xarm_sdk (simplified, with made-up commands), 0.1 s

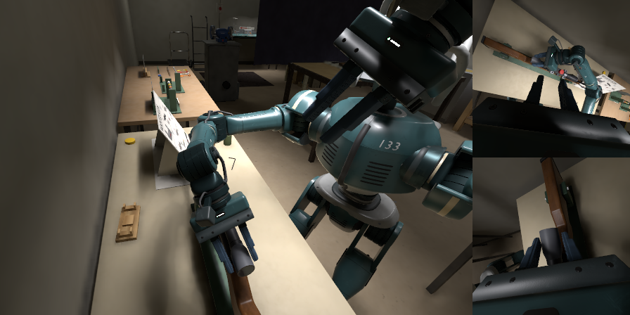R 520 -19 215, -5 60 -79, 87 -36 -33, 42. L 454 32 509, 32 -41 -86, -22 -91 35, 30. Base. Camera 727 153 629, -59 -59 -55, -74 67 7
right.set_servo_cartesian([520.0, -18.8, 215.3, -157.4, -30.5, 55.3])
right.set_gripper_position(323)
left.set_servo_cartesian([453.9, 32.0, 509.1, 157.6, -22.2, -5.0])
left.set_gripper_position(234)
base.move(0.0, 0.0, 0.0)

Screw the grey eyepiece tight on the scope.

right.set_servo_cartesian([520.2, -18.8, 215.0, -139.9, -26.4, 47.0])
left.set_servo_cartesian([453.9, 31.7, 509.2, 157.6, -22.2, -5.0])
base.move(0.1, 0.2, 0.0)
